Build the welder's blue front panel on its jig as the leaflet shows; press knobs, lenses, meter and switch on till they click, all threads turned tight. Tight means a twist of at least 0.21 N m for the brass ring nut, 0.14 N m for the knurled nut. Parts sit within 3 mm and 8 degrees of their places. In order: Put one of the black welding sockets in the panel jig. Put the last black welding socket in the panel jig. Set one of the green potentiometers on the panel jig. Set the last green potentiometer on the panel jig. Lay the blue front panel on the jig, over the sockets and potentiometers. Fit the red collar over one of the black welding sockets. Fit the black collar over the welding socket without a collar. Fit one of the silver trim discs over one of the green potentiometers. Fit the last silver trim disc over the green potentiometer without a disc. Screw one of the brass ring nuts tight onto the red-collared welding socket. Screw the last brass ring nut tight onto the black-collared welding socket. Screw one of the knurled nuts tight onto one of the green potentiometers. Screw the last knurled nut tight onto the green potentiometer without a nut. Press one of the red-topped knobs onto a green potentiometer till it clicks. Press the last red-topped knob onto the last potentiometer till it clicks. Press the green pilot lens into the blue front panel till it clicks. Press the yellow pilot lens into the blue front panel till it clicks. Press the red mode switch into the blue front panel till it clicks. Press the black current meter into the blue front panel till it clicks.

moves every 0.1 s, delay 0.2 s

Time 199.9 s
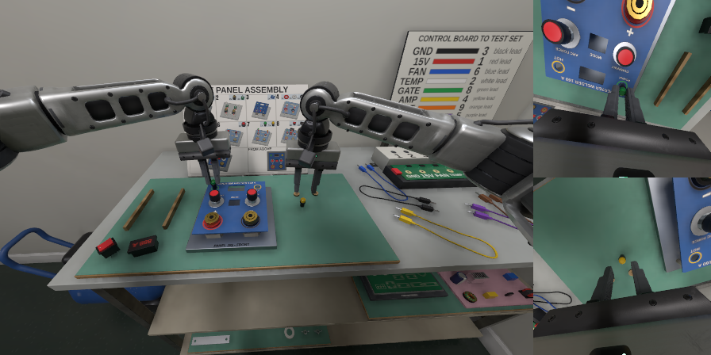C537 R527577340500600500401500511032e589534304 L467575346500600500401500487012e414521297

L500505500
L500506500
L500506500
L500505500
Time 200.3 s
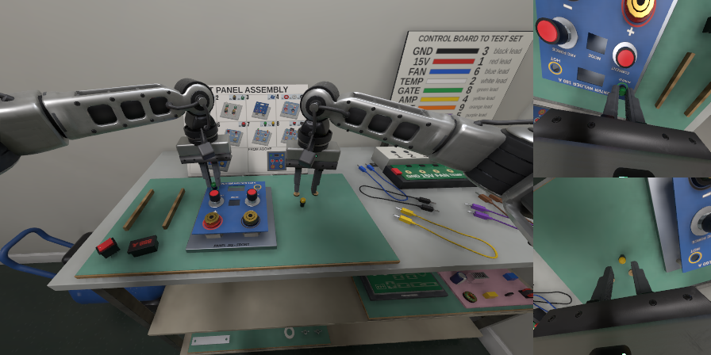C537 R527577340500600500401500511032e588534304 L467577346500600500401500487012e414522298

L500506500
L500508500
R500501500 L500510500e500500500
L500512500
